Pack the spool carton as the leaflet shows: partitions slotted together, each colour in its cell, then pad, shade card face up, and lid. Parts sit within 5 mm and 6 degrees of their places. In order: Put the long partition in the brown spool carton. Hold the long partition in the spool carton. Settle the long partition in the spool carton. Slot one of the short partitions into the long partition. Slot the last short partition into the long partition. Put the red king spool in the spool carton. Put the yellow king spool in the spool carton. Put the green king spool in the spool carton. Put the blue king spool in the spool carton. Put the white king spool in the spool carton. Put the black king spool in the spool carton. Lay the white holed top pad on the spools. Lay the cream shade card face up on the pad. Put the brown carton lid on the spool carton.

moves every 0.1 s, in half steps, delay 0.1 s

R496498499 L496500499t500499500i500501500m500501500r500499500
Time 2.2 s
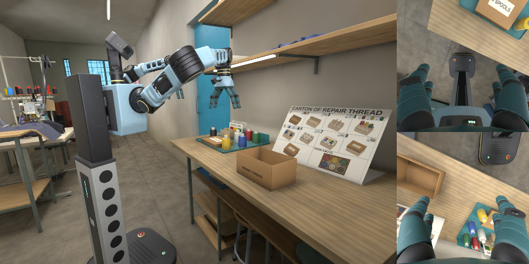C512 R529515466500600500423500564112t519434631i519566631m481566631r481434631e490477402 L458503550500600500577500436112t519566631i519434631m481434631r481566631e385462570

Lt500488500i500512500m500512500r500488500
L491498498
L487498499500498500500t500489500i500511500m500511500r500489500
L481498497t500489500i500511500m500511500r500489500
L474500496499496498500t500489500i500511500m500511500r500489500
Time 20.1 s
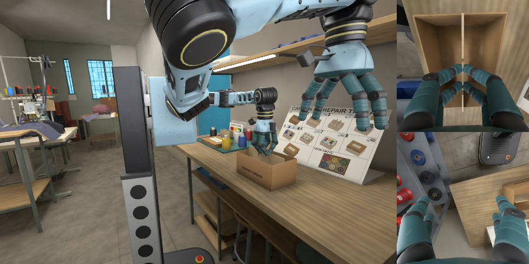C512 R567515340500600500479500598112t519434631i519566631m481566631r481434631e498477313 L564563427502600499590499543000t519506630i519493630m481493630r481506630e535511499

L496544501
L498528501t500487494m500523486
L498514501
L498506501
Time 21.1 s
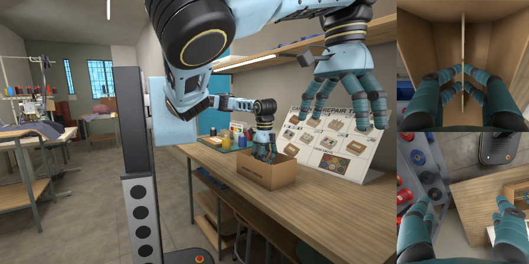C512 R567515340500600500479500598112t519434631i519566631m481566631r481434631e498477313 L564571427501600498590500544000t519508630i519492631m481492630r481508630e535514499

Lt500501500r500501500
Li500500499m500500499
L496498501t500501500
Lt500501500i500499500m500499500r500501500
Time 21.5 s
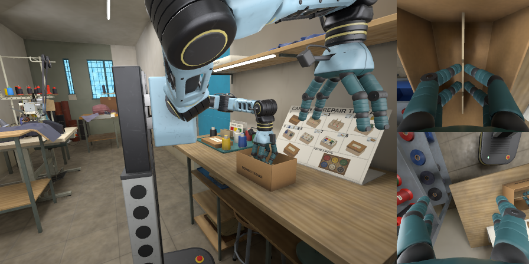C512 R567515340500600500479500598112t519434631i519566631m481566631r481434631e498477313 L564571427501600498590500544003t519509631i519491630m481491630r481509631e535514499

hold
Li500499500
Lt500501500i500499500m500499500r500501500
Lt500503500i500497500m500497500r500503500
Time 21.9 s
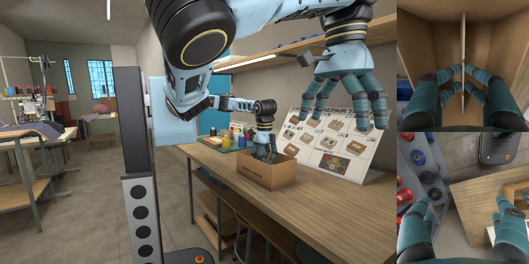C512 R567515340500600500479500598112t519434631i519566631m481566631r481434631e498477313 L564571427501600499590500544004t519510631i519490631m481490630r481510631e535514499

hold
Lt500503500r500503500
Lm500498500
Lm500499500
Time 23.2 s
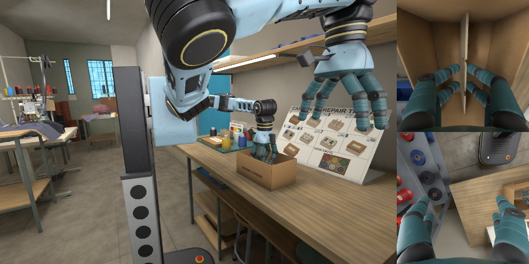C512 R567515340500600500479500598112t519434631i519566631m481566631r481434631e498477313 L564571427501600499590500544010t519514631i519487631m481487631r481513631e535514499

hold
hold
hold
Lt500496500i500504500m500506499r500496500
Lm500506499
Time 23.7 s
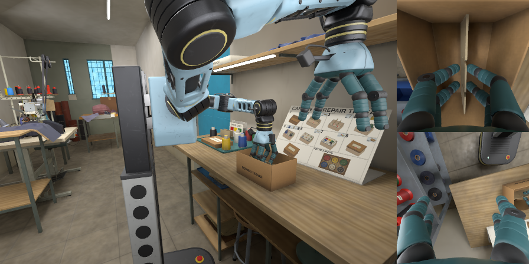C512 R567515340500600500479500598112t519434631i519566631m481566631r481434631e498477313 L564571427501600498590500544010t519513631i519488631m481487631r481513631e535514500

Lm500505500r500496500
Lt500496500i500504500m500504500r500496500
Lt500496500i500504500m500504500r500496500
Lt500496500m500499500r500495500
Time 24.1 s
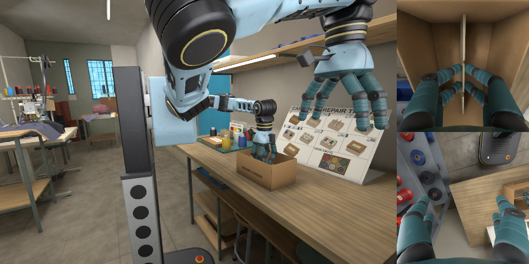C512 R567515340500600500479500598112t519434631i519566631m481566631r481434631e498477313 L564571427501600498590500544001t519509631i519492631m481492631r481509631e535514500

Lt500498499i500504498m500505498r500496498
Lt500492495i500513493m500515492r500487493
Lt500487492i500522487m500524486r500479487
Lt500485492i500524486m500525485r500477486
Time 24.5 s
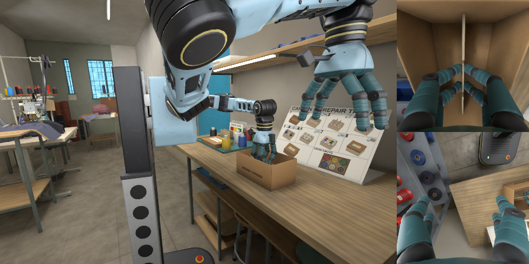C512 R567515340500600500479500598112t519434631i519566631m481566631r481434631e498477313 L564571427501600499590500544000t519507630i519493630m481493630r481507630e535514500

Li500523487
L498498501i500522487
hold
L498496499
hold
L498496499501500498500
hold
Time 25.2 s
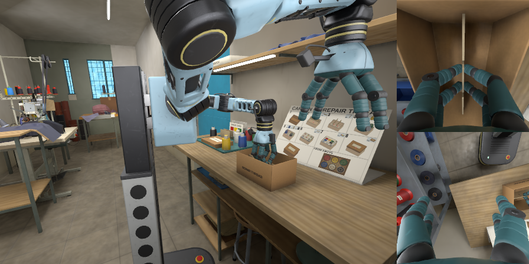C512 R567515340500600500479500598112t519434631i519566631m481566631r481434631e498477313 L564571427501600499590500544000t519507630i519494630m481494630r481507630e535514499

hold
L498500501500500500500t500493497i500512494m500513494r500488494
Lt500501500i500501500m500499500r500499500
Li500499500r500501500
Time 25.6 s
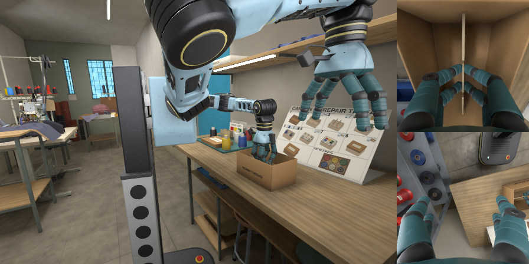C512 R567515340500600500479500598112t519434631i519566631m481566631r481434631e498477313 L564571427502600499590499544000t519508630i519493630m481493631r481508630e535514499

hold
hold
hold
Lm500501499r500500499
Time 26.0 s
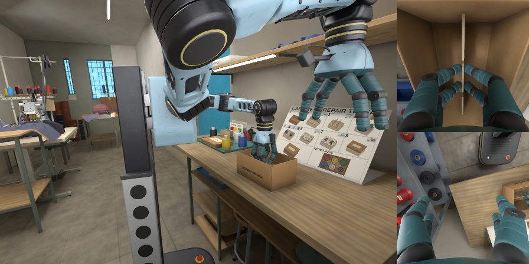C512 R567515340500600500479500598112t519434631i519566631m481566631r481434631e498477313 L564571427502600499590499544001t519509630i519491631m481491631r481509631e535514499

Lt500500499
Li500500499m500500499
hold
Lt500501500i500499499r500500499
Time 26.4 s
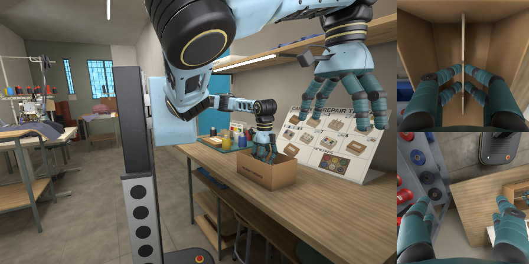C512 R567515340500600500479500598112t519434631i519566631m481566631r481434631e498477313 L564571427502600499590499544002t519509629i519491630m481491630r481509630e535514499

Lr500501500
Lt500502500i500498500m500498500r500502500
hold
Lm500497501
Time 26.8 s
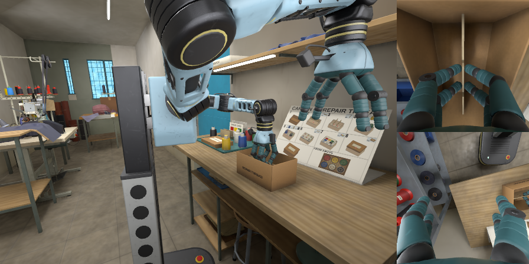C512 R567515340500600500479500598112t519434631i519566631m481566631r481434631e498477313 L564571427502600499590499544004t519510629i519490630m481491630r481510630e535514499

Lt500501501i500498501m500497501r500502501
Lt500502501i500498501r500502501
Li500498501
Lt500502501i500498501
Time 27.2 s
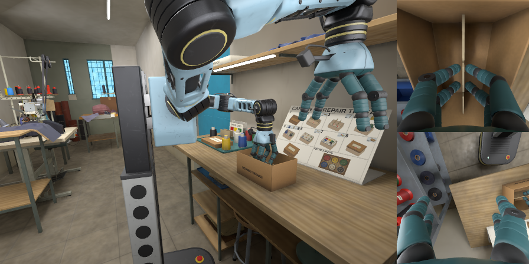C512 R567515340500600500479500598112t519434631i519566631m481566631r481434631e498477313 L564571427502600499590499544008t519512630i519488630m481488631r481512631e535514499

Lt500501501
Lm500499500
Lt500496500i500505500m500504500r500496500
Lt500495500i500505500
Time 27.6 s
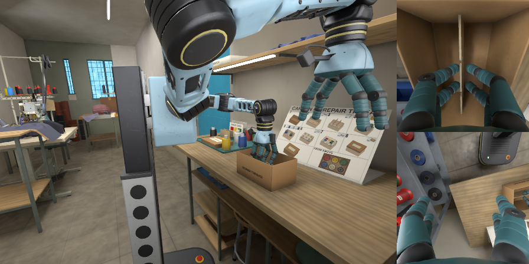C512 R567515340500600500479500598112t519434631i519566631m481566631r481434631e498477313 L564571427502600499590499544010t519513631i519487631m481487631r481513631e535514499

Lt500495500i500505500r500496500
Lt500495500i500505500m500505500r500496500
Lt500495500i500505500m500505500r500496500
Lt500500499i500500499m500502500r500498500
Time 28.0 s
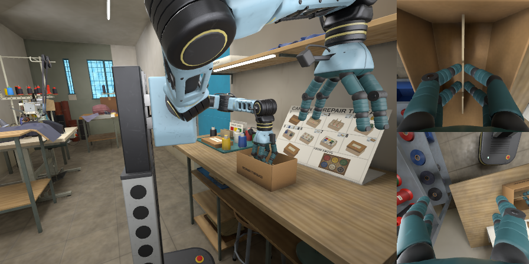C512 R567515340500600500479500598112t519434631i519566631m481566631r481434631e498477313 L564571427502600499590499544000t519508632i519492632m481492632r481508631e535514499

Lt500494497i500510495m500509496r500491496
Lt500488493i500519489m500518490r500482490
L498500501t500483491i500526485m500524485r500476485
Li500524486
hold
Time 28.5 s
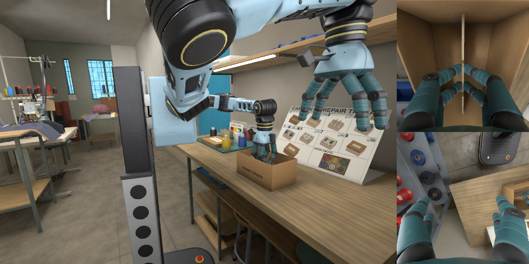C512 R567515340500600500479500598112t519434631i519566631m481566631r481434631e498477313 L564571427502600499590499544000t519507630i519493630m481494630r481507630e535514499

L498498501
Lt500488494i500518490m500517490r500483490
Lt500496498i500506497m500506497r500494497
Lt500501500i500499500m500499500r500501500
Lt500501500i500499500m500499500r500501500
hold
Lt500501500i500500499r500501500
Lm500499500
Li500500499
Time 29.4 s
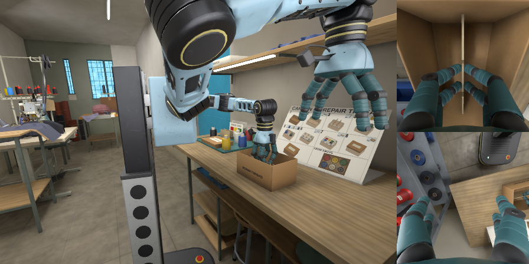C512 R567515340500600500479500598112t519434631i519566631m481566631r481434631e498477313 L564571427502600499590499544002t519509631i519491631m481491631r481509631e535514499

Li500499500
hold
Lt500501500
hold
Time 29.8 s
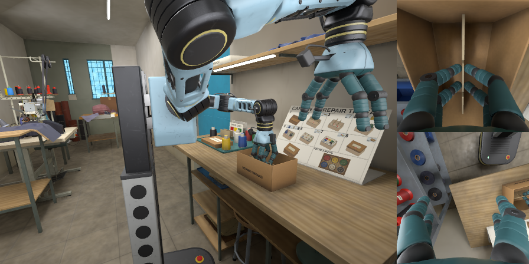C512 R567515340500600500479500598112t519434631i519566631m481566631r481434631e498477313 L564571427502600499590499544003t519509631i519490630m481491631r481510631e535514499

Lt500503500i500497500m500497500r500503500
Lt500503500m500496500
Lr500503500
Li500498500
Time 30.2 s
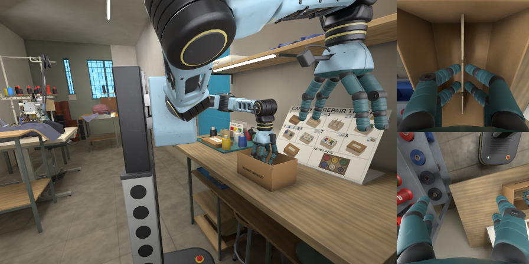C512 R567515340500600500479500598112t519434631i519566631m481566631r481434631e498477313 L564571427502600499590499544007t519512631i519489630m481489631r481511631e535514499

hold
Lr500501500
hold
Lt500501500
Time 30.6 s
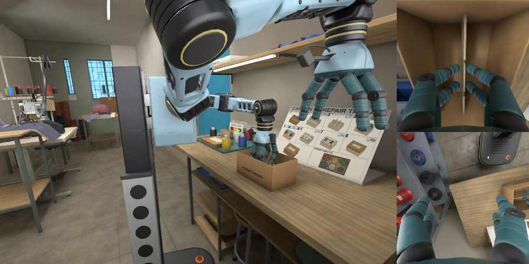C512 R567515340500600500479500598112t519434631i519566631m481566631r481434631e498477313 L564571427502600499590499544010t519513631i519487630m481487631r481513631e535514499

hold
hold
Lt500496500i500503500m500505500r500496500
hold
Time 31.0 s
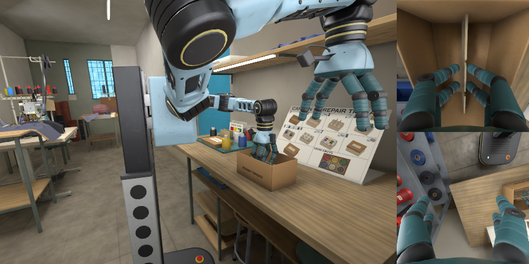C512 R567515340500600500479500598112t519434631i519566631m481566631r481434631e498477313 L564571427502600499590499544010t519513631i519487630m481487631r481513631e535514499

L496498501
Lt500496500i500503500m500505500r500496500
Lt500496500i500503500m500505500r500496500
Lt500496500i500503500r500496500
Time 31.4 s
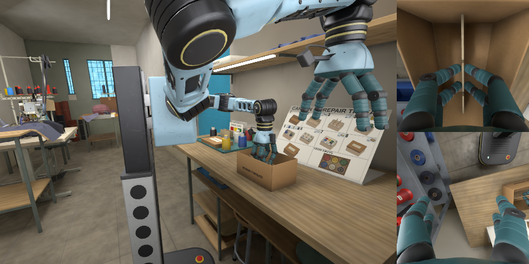C512 R567515340500600500479500598112t519434631i519566631m481566631r481434631e498477313 L564571427502600499590499544003t519509631i519490630m481492631r481509631e535514499

Lt500501500i500504501m500500499r500501500
Lt500495498i500508497m500510495r500491496
Lt500489494i500516491m500519489r500482490
Lt500483491i500522486m500526485r500474485
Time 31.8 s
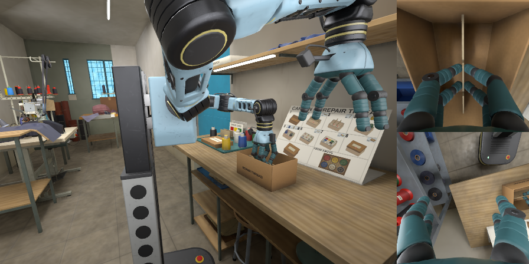C512 R567515340500600500479500598112t519434631i519566631m481566631r481434631e498477313 L564571427502600499590499544000t519507631i519493631m481494631r481508631e535514499

Lm500524486
L496500501r500476486
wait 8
Lt500492496i500511494m500512494r500487494
Lt500499500i500499500m500501500r500501500
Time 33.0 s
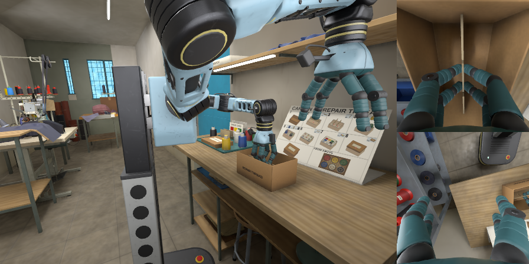C512 R567515340500600500479500598112t519434631i519566631m481566631r481434631e498477313 L563571427502600499590499544000t519506630i519493630m481494630r481507630e535514499

Lt500501500i500499500m500499500
Lt500501500r500501500
Lt500501500m500499500
Li500501500
Li500500499m500499499r500500499
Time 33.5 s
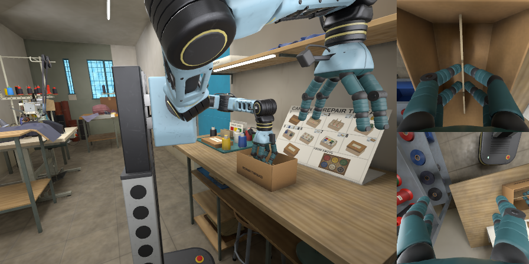C512 R567515340500600500479500598112t519434631i519566631m481566631r481434631e498477313 L563571427502600499590499544002t519508630i519491631m481492631r481510631e535514499

Lt500501499
Li500500499
hold
Lt500501500i500499500r500501500
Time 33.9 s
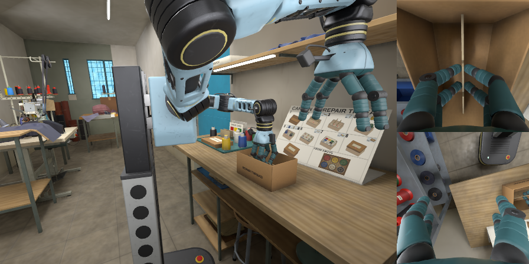C512 R567515340500600500479500598112t519434631i519566631m481566631r481434631e498477313 L563571427502600499590499544003t519509630i519491630m481491630r481510630e535514499

hold
Lt500502500m500498500r500502500
Lt500502501i500498501m500496501r500502501
Lt500503501i500497501r500502501
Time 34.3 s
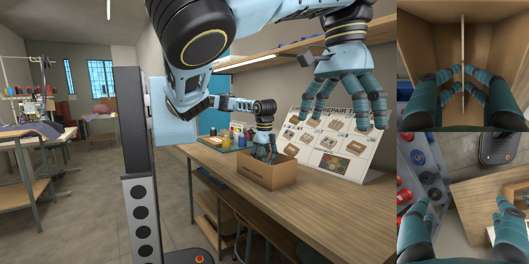C512 R567515340500600500479500598112t519434631i519566631m481566631r481434631e498477313 L563571427502600499590499544005t519511630i519490630m481490630r481511630e535514499

Lm500497501r500502501
hold
hold
Lm500499500
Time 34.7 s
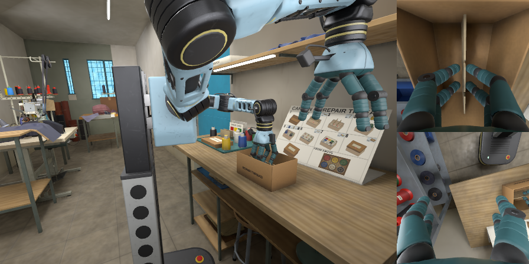C512 R567515340500600500479500598112t519434631i519566631m481566631r481434631e498477313 L563571427502600499590499544010t519513631i519487631m481487631r481513631e535514499

Lt500499500i500503499m500503499r500496499
Lt500495498i500508497m500508497r500491497
Lt500499500i500502499m500503499r500497499
Lt500496499i500506498m500507498r500493498
Lt500502502i500497502m500497502r500504502
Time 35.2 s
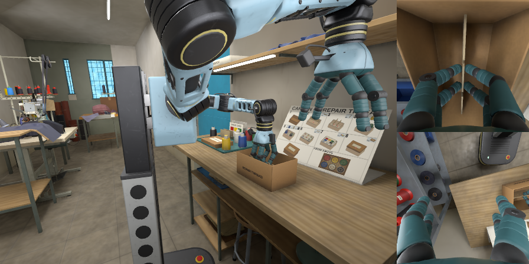C512 R567515340500600500479500598112t519434631i519566631m481566631r481434631e498477313 L563571427502600499590499544002t519510630i519492629m481491630r481508630e535514499

Lt500502501i500497502m500496502r500505502
Li500496502m500495502
Lt500501500m500497501r500503500
Lm500499500r500500499
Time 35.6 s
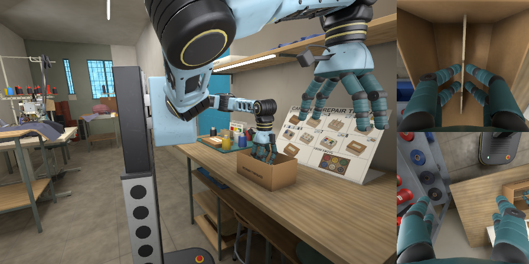C512 R567515340500600500479500598112t519434631i519566631m481566631r481434631e498477313 L563571427502600499590499544007t519512631i519489631m481488631r481512632e535514499

Lm500501499
Lr500499500
hold
Lt500503500i500497500m500497500r500503500
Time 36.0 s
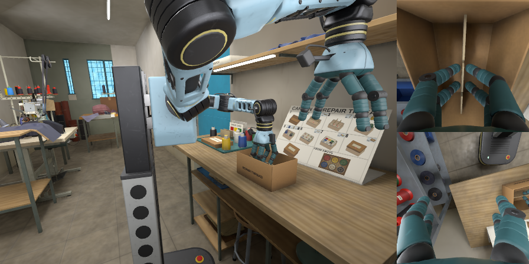C512 R567515340500600500479500598112t519434631i519566631m481566631r481434631e498477313 L563571427502600499590499544008t519512631i519488631m481488631r481512631e535514499

hold
Li500497500r500503500
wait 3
L496492501
L497484503
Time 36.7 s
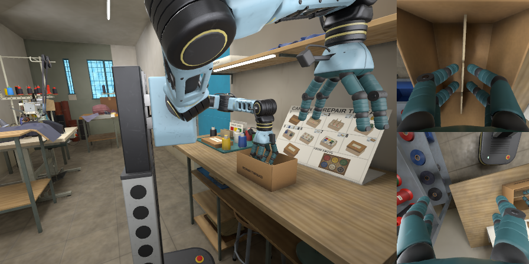C512 R567515340500600500479500598112t519434631i519566631m481566631r481434631e498477313 L563571427502600499590499544014t519515631i519485631m481485631r481515631e535514499

L497468519
L496452540
L494438572
L491432598t500499500i500501500m500501500r500499500
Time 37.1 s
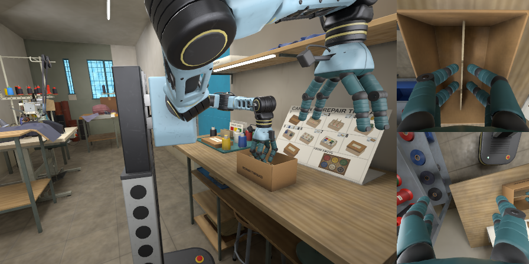C512 R567515340500600500479500598112t519434631i519566631m481566631r481434631e498477313 L563566430502600499590499544014t519515631i519485631m481485631r481515631e535511504

L488442619t500496499i500506498m500506498r500494498
L488458634501500502500t500499500i500501500m500501500r500499500
L488478642t500496499i500507498m500506498r500494498
L489490646t500500501i500499501m500499501r500501501
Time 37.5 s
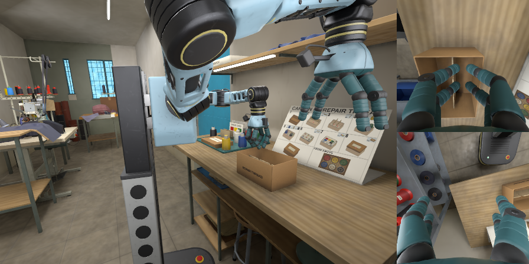C512 R567515340500600500479500598112t519434631i519566631m481566631r481434631e498477313 L562557449502600498590499544009t519513631i519488630m481488630r481512630e529508522

L489498648
L487502648
L487504648t500501500
L485504649
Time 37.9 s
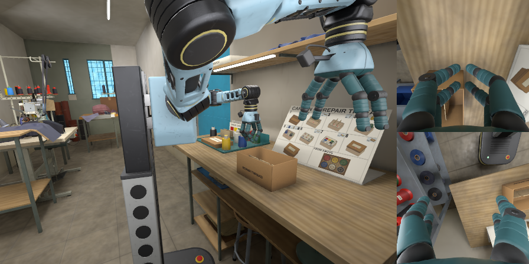C512 R567515340500600500479500598112t519434631i519566631m481566631r481434631e497477313 L561556470502600498590499544009t519513632i519488631m481488631r481512631e520508536

L488504650
L488502650
L488502650502500501500
L488502650
